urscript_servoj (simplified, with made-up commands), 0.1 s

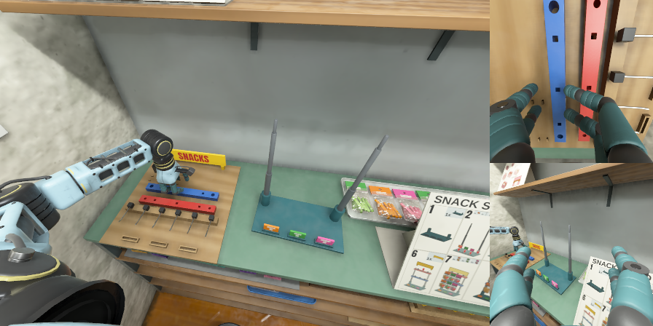R joints 54 138 -88 127 28 59 142, 331 -378 382, 74 67 -5, 67 -74 0, 112, tips 19 -66 131, 19 66 131, -19 66 131, -19 -66 131. L joints 30 64 -41 89 67 -82 27, 454 412 68, 0 0 -100, -98 -18 0, 37, tips 19 -3 125, 19 -56 131, -19 -55 131, -19 -3 123. Torso joints 782. Base. Head 20 46. Camera 127 27 663, 65 24 -72, 34 -94 0
right: servoj([0.9356, 2.4006, -1.5293, 2.2169, 0.4839, 1.0359, 2.4754])
right: rq_move(0)
right: set_thumb([0.019, -0.066, 0.131])
right: set_index([0.019, 0.066, 0.131])
right: set_middle([-0.019, 0.066, 0.131])
right: set_ring([-0.019, -0.066, 0.131])
left: servoj([0.5160, 1.1087, -0.7080, 1.5619, 1.1732, -1.4290, 0.4728])
left: rq_move(171)
left: set_thumb([0.019, -0.003, 0.125])
left: set_index([0.019, -0.056, 0.131])
left: set_middle([-0.019, -0.055, 0.131])
left: set_ring([-0.019, -0.003, 0.123])
set_torso([0.782])
set_base([0.000, 0.000, 0.0000])
set_head([0.3476, 0.8044])

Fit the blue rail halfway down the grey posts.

left: servoj([0.5063, 1.0746, -0.7274, 1.5205, 1.1400, -1.4000, 0.4648])
left: rq_move(170)
set_base([0.000, 0.000, -0.0001])
